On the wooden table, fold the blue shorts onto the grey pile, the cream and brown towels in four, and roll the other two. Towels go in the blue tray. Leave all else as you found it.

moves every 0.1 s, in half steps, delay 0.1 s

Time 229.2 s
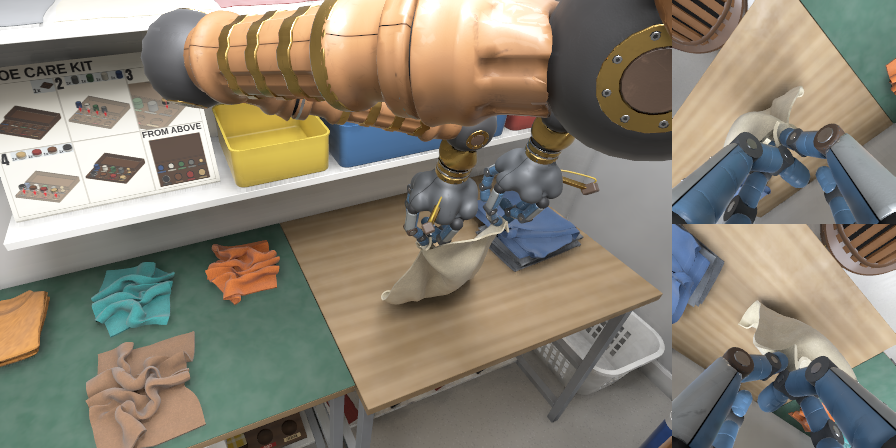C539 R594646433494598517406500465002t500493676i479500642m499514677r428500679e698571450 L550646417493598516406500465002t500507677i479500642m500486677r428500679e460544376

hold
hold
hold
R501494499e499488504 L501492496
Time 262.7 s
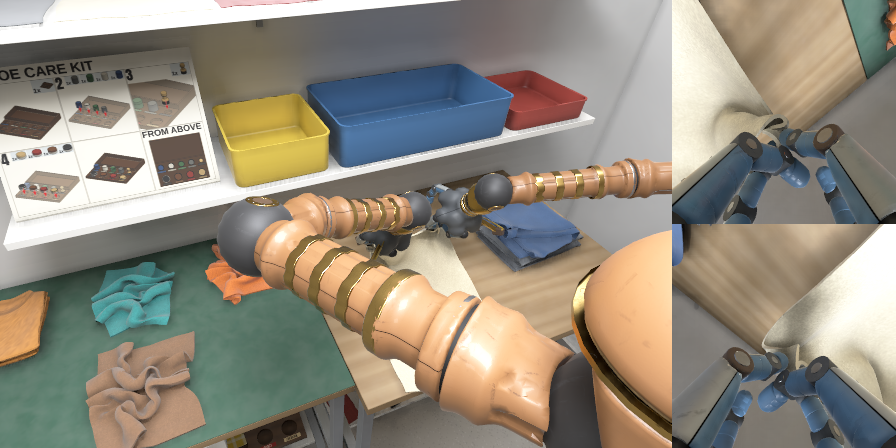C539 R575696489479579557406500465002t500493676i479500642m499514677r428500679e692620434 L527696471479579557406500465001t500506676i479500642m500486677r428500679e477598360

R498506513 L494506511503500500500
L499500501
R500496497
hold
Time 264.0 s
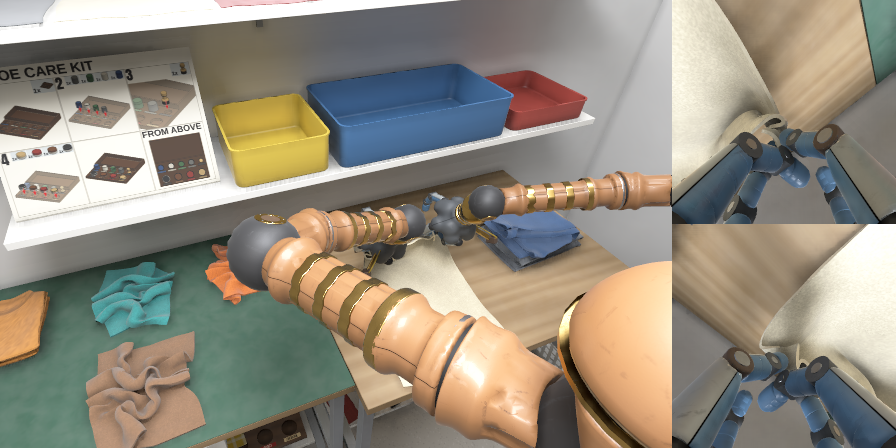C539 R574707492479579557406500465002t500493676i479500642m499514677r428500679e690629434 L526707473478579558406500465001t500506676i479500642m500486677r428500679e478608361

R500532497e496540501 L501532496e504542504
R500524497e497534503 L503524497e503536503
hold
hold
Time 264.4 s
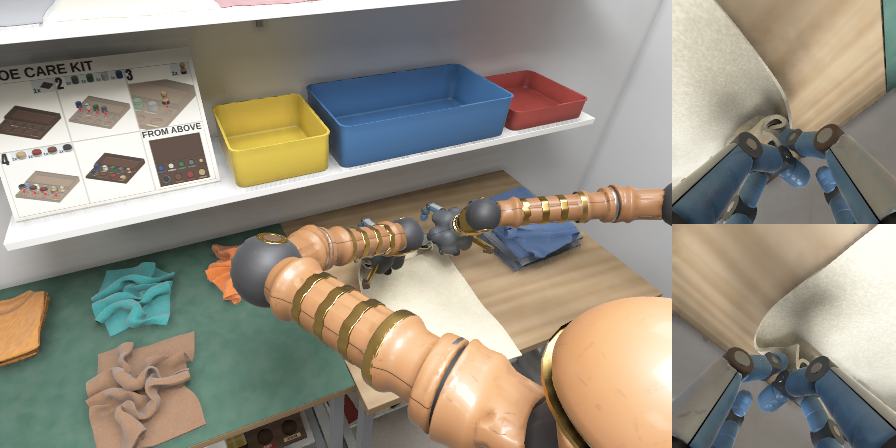C539 R574715491478579557406500465002t500493676i479500642m499514677r428500679e690638434 L526715473478579558406500465001t500506676i479500642m500486677r428500679e478617361

hold
L500500497
hold
R500500500 L500500500
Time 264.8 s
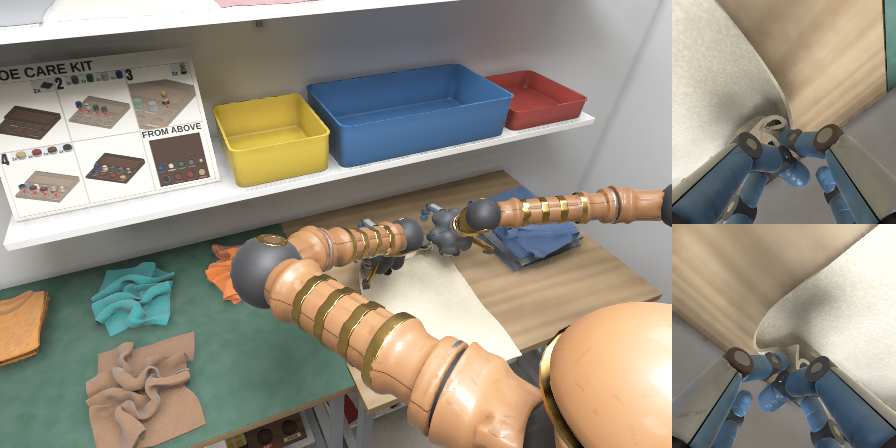C539 R574715491478579558406500465002t500493676i479500642m499514677r428500679e690638434 L526715473478579558406500465001t500506676i479500642m500485677r428500679e478617361

R498500510 L496500510
R493502521503500500500 L490502521
R490504527 L488504525
R491504528 L490504527501500501500
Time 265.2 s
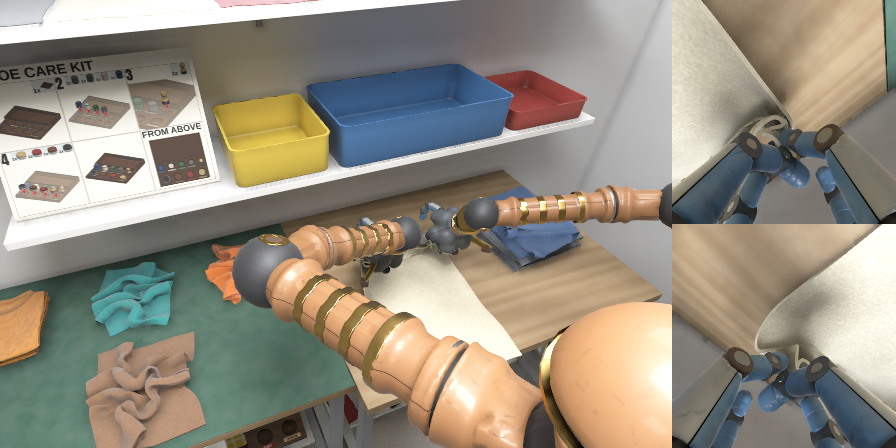C539 R573715494479579558406500465002t500493676i479500642m499514677r428500679e689638434 L525716476478579558406500465001t500506676i479500642m500485677r428500679e479617362

R491502528 L490502527
R490500527501500501500 L490500527
R490500527 L488502525
R493502527 L488502525e520502520
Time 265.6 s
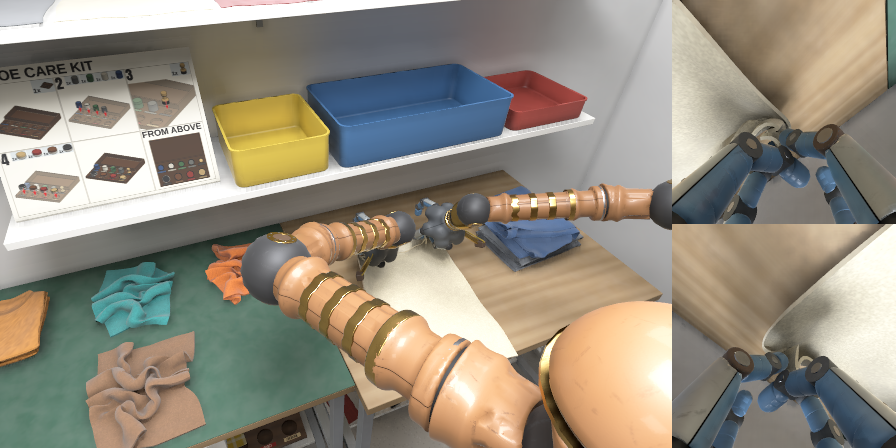C539 R571717501478578558406500465002t500493676i479500642m499514677r428500679e685638435 L522717482478578558406500465001t500506676i479500642m500485677r428500679e481618364

R493504527e476496504 L488502528501500501500
R491502528503500500500e477496503 L488502528
R491500528e476500501 L490502527
R490502527501500501500e472500502 L490500527
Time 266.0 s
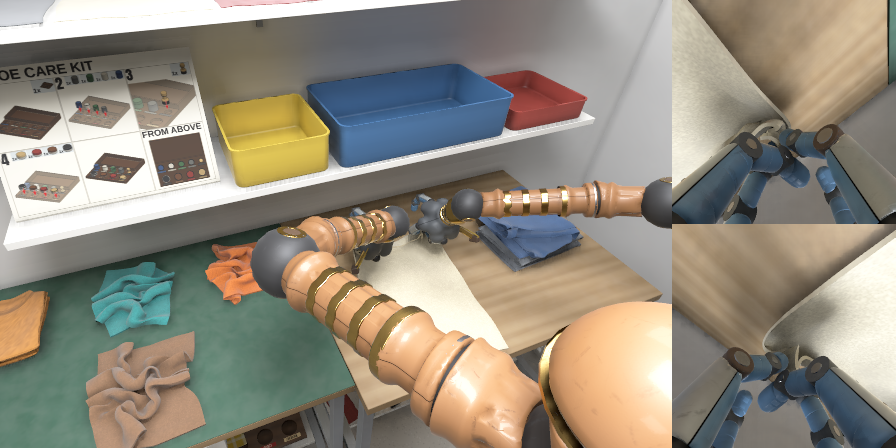C539 R569718508478578559406501465002t500493676i479500642m499514677r428500679e681637435 L519718489477578558406499465001t500506676i479500642m500485677r428500679e485618367

R488500528 L488500528
R488500528 L488500528
R488500528 L490500530
R490500530 L488500528
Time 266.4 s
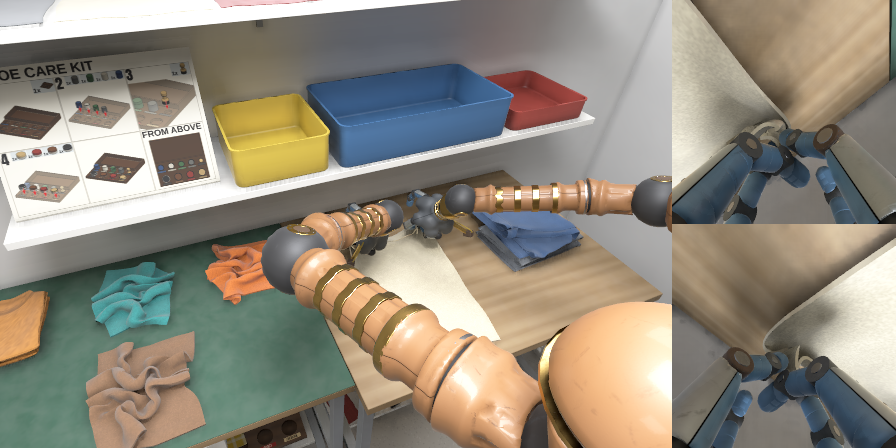C539 R566718514478578559406500465002t500493676i479500642m499514677r428500679e676637436 L517718496478578558406499465001t500506676i479500642m500485677r428500679e488619370

R491500528 L490500527
R491500525 L490498527
R493498515 L494498517
hold
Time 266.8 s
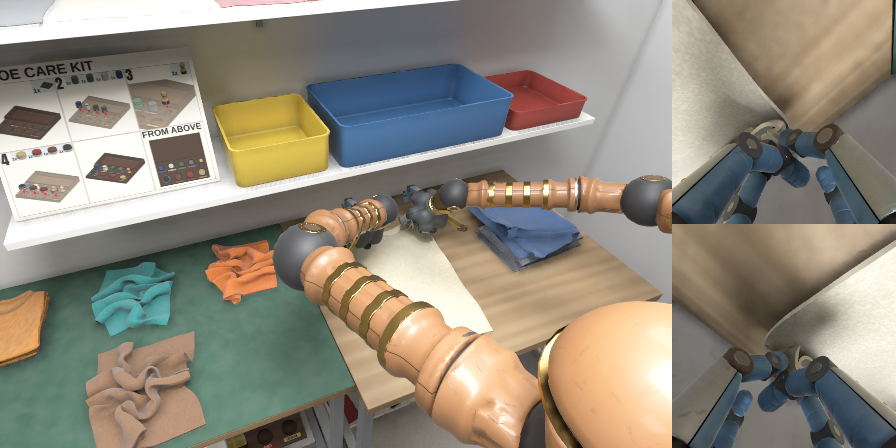C539 R564719521478578559406500465002t500493676i479500642m499514677r428500679e671637436 L514719503477578558406499465001t500506676i479500642m500485677r428500679e492621373

hold
L500496497
R501498499
hold
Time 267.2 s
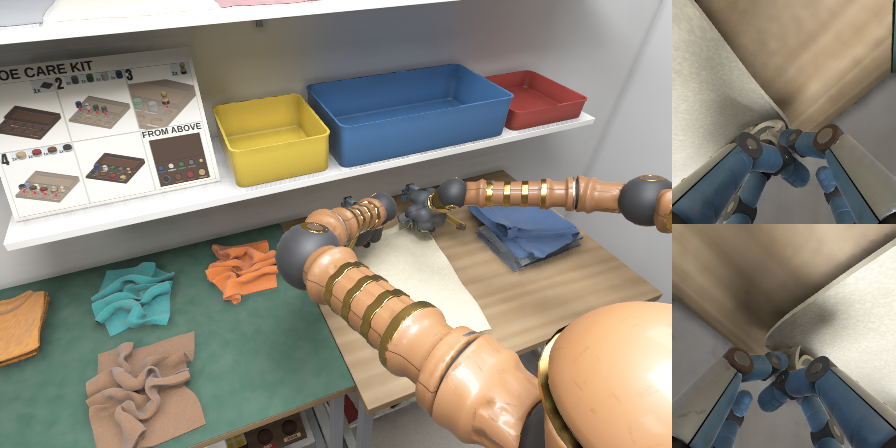C539 R563719522478577559406500465002t500493676i479500642m499514677r428500679e670637436 L514719504477578559406499465001t500506676i479500642m500485677r428500679e493621374

R503496494 L502496493
R507488479 L507490479
R512482466 L512482466e485488490
R513480462e521492502 L513478462e485484490
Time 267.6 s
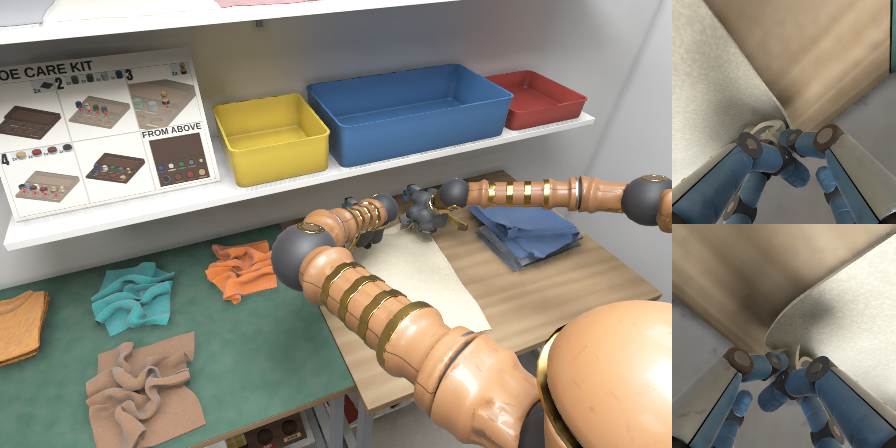C539 R564718519478577559406500465002t500493676i479500642m499514677r428500679e672637436 L515718501477578559406500465001t500506676i479500642m500485677r428500679e491620373

R515480463 L513478465e486486491
R513480465 L515482463
R513480465 L512480463
R513476465 L512476466
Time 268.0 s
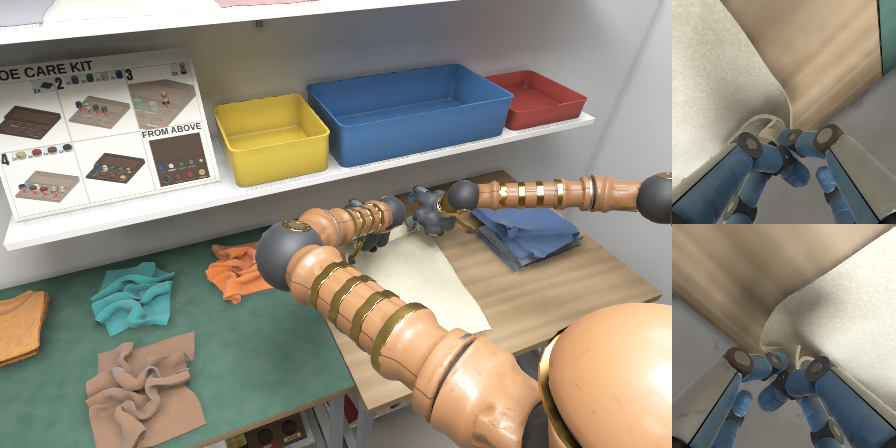C539 R567713511478577560406500465002t500493676i479500642m499514677r428500679e679635436 L518713493477578559406499465001t500506676i479500642m500485677r428500679e486616369

R513472465499500499500 L513474465499500499500
R513472465496500499500 L513472465
R512472466e514484503 L513470465497500500500e492478494
R512472466e511482503 L512472466e492476497
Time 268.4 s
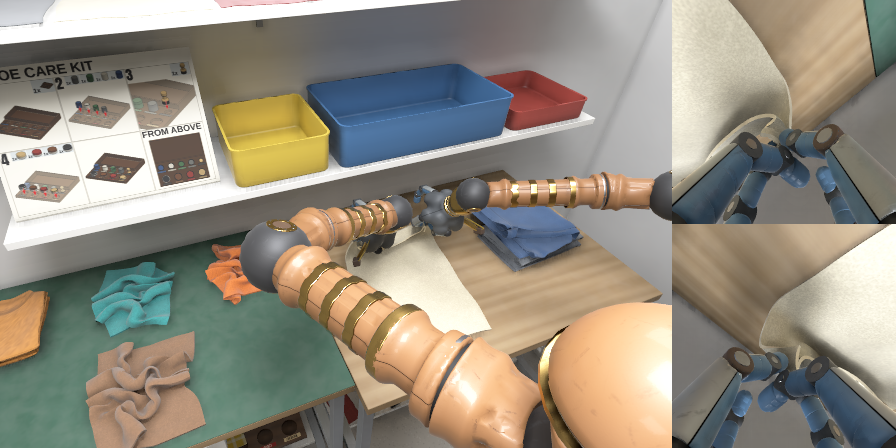C539 R570708504478578558406500465002t500493676i479500642m499514677r428500679e685633436 L521707485478578559406500465001t500506676i479500642m500485677r428500679e481613365

R515472466499500499500 L515472466497500500500
R515472466 L513472465496500499500
R510472465499500499500 L512472466
R512472466496500499500 L512472466
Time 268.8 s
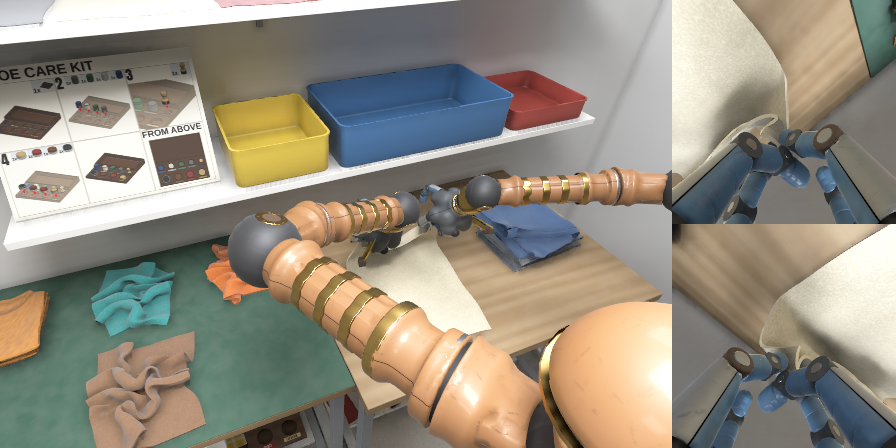C539 R573701496478578558406500465002t500493676i479500642m499514677r428500679e689630437 L524701478478579557406500465001t500506676i479500642m500485678r428500679e478607362

R513474465 L513474465499500499500
R513476465496500499500e503498500 L512476463496500499500e494480494
R515478463494500497500e506484503 L515480463493500498500e497476497
R515480463494500497500 L515480463493500498500
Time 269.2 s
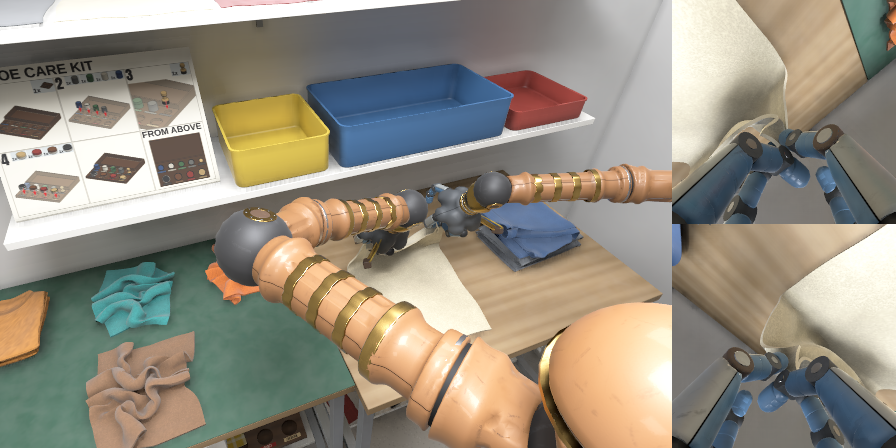C539 R576696489479580556406500465002t500493676i479500642m499514677r428500679e693628436 L526696470479580556406500465001t500506676i479500642m500485678r428500679e475603359

R513480462494500497500 L513480462493500498500
R512480461493500498500 L515480461493500498500
R513480462493500498500 L515480461494500497500
R515480463493500496500 L515480463494500497500
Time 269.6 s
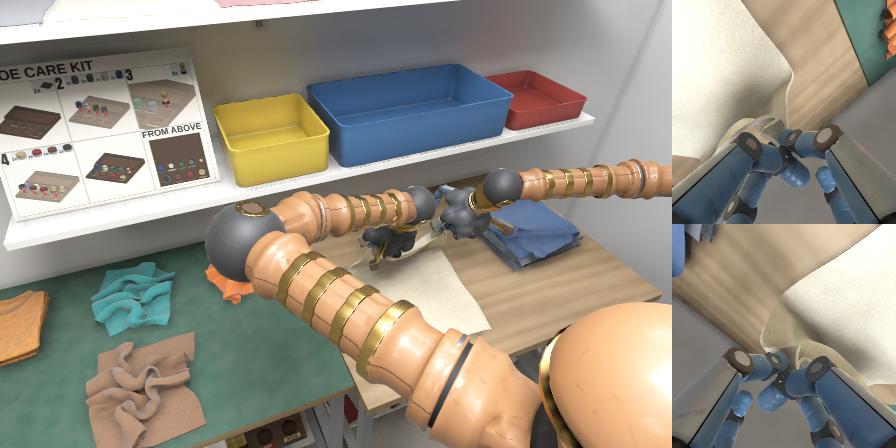C539 R579692480480583552407499465002t500493676i479500642m499514677r428500679e696625437 L530692462480583552406499465001t500506676i479500642m500485678r428500679e473599357

R515480463493500496500 L513480462492498497500e500478497
R513480462494500497500e504488501 L513482462492500497500
R515484461494500497500e503484500 L515484463493500498500
R515492461494500497500e503488500 L515490461493500498500
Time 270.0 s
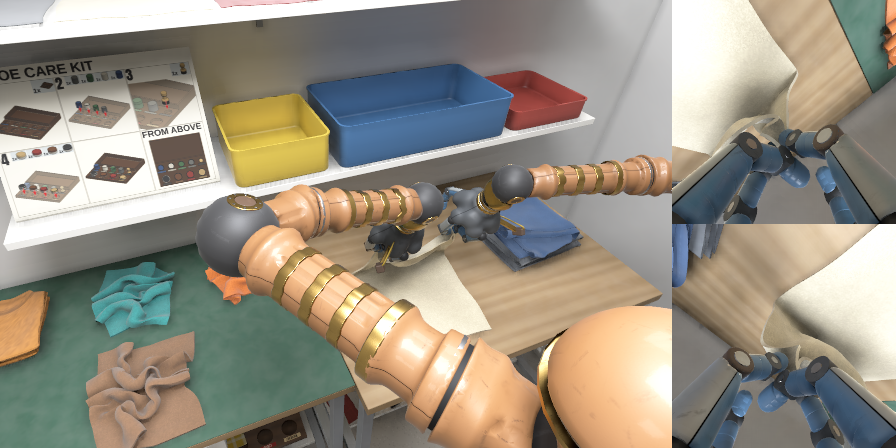C539 R582688472482586548407500465002t500493676i479500642m499514677r428500679e699623437 L533688454482586548406500465001t500506676i479500642m500485678r428500679e472594355

R515504458492500497500 L516504456493500498500
R515502458492500497500 L515504458494500497500
R516502459494500497500 L516504459494500497500
R515504458494500497500 L515504458493500498500
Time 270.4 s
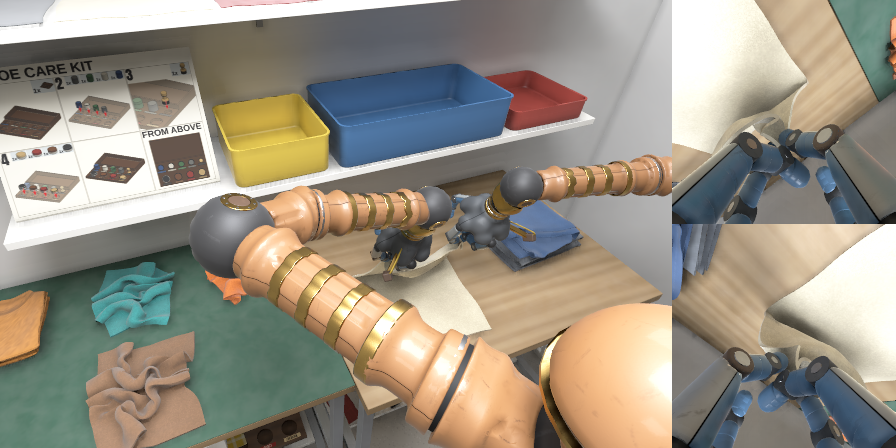C539 R586688463483588544407500464002t500493676i479500642m499514677r428500679e701622436 L536688444483588544406500465001t500506676i479500642m500485678r428500679e470592353

R515504458492500497500 L515504458492500497500
R515504458492500497500 L517504458492500497500
R513504462494500497500 L515502463
R507502479 L507500479497500500500
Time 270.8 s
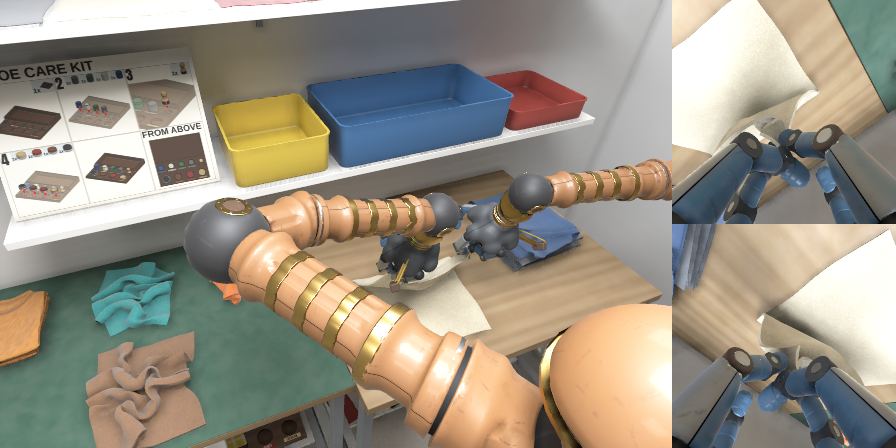C539 R589690454485591539407500464002t500493676i479500642m499514677r428500679e703623435 L540690435485591539406500465001t500506676i479500642m500485678r428500679e469593351

hold
L501500499499500499500
R501498499
hold
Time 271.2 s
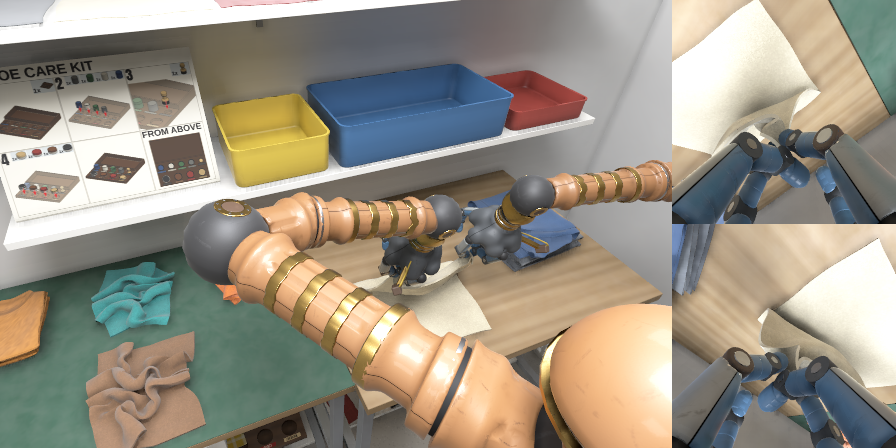C539 R589690452485591539407500464002t500493676i479500642m499514677r428500679e703624435 L540690434486591538406500465001t500506676i479500642m500485678r428500679e469593351

hold
hold
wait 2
R503508486496504499500 L499508487497502500500
R506518472493506498500e492510500 L499516476493504498500
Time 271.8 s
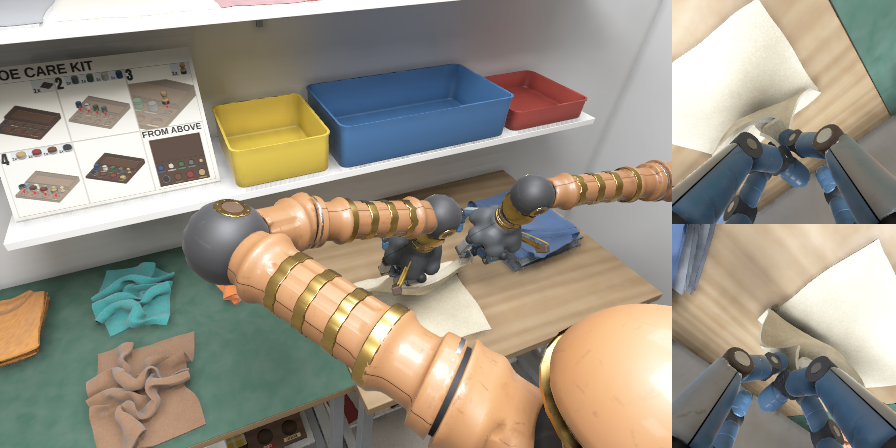C539 R590690452486591538406500465002t500493676i479500642m499514677r428500679e703624435 L540690433486591538406500465001t500506676i479500642m500485678r428500679e469593351

R506520466494506497500 L499520473493506498500
R506520469494504497500 L499520473494506497500
R506522469493504498500 L499520470494506497500e493504490
R507520468493506498500 L500520472493504498500
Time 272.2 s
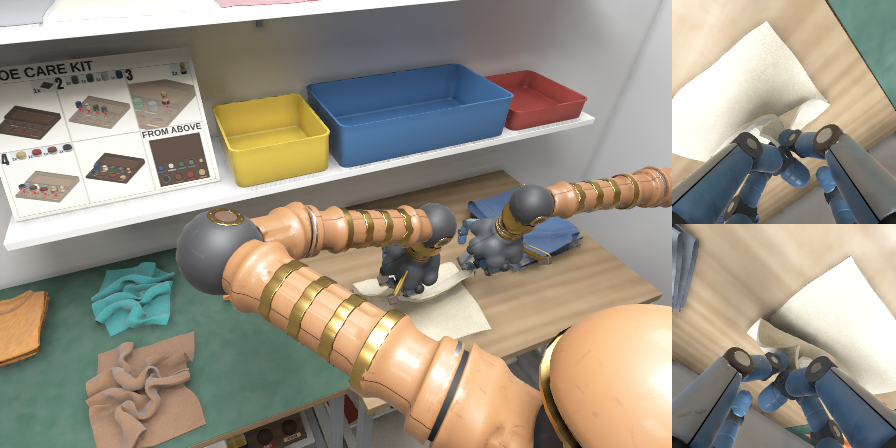C539 R591695445489593534405500469002t500493676i479500642m499514677r428500679e702627435 L540695428489594534405500469001t500505676i479500642m500485678r428500679e467595348

R507520468492506497500 L499520473493504498500
R506520469492506497500 L499520473492506497500
R506520469494506497500 L497520475492506497500
R506520469494504497500 L499520473493504498500
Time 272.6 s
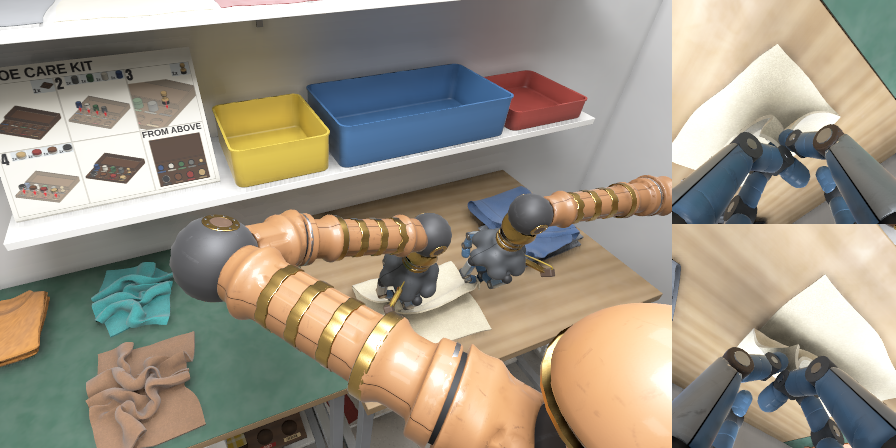C539 R593700438492595529404500473002t500493676i479500642m499514677r428500679e701631434 L540700422492595529404500473001t500505676i479500642m499485678r428500679e465596346

R507522473494502497500 L499522476496502499500
R506526477496500499500 L499526479496502499500
R505526479494500500500 L499526482494500500500
R506526480 L497526483496500499500
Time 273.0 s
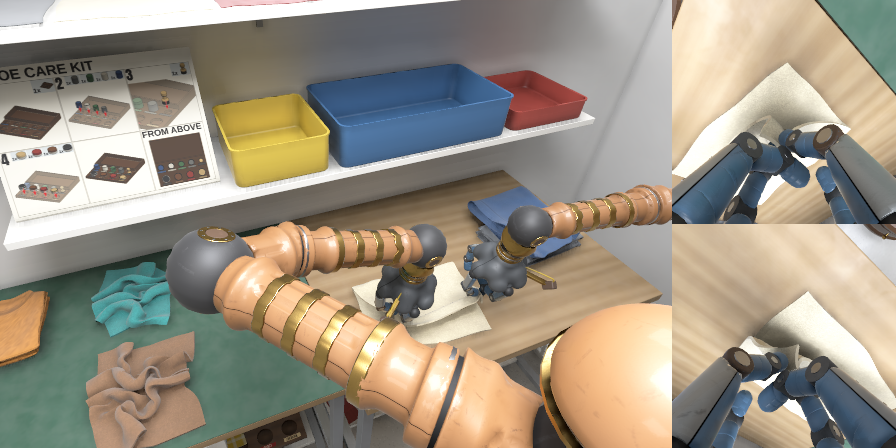C539 R594706433493596526403500474002t500493676i479500642m499514677r428500679e701635433 L539706417493597525403500475001t500505676i479500642m499485678r428500679e464599344

R507526479496500499500 L497526483496500499500
R506526477496500499500e497512497 L497526483496500499500e501512501
R506526480496500499500e497510497 L499526482496500499500
R504524482496500499500 L499522484496500499500
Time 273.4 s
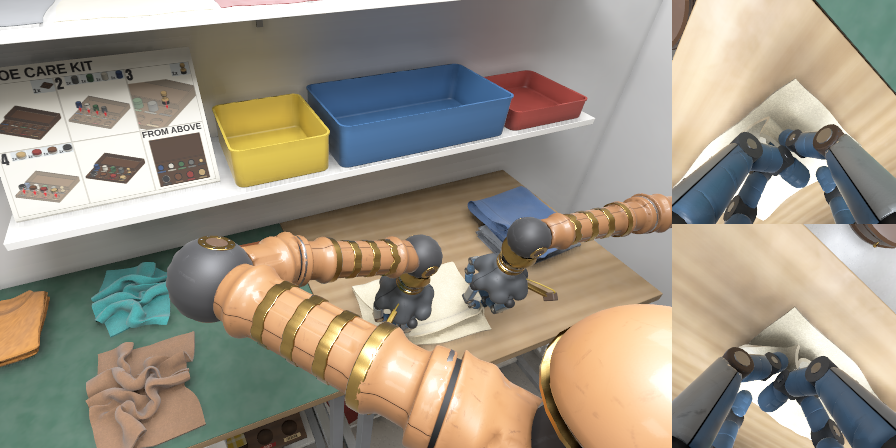C539 R595712428494597522403500474002t500493676i479500642m499514677r428500679e701638431 L539712413494597522403500475001t500505676i479500642m499485678r428500679e464602344

R504514487 L499514490
hold
hold
hold
hold
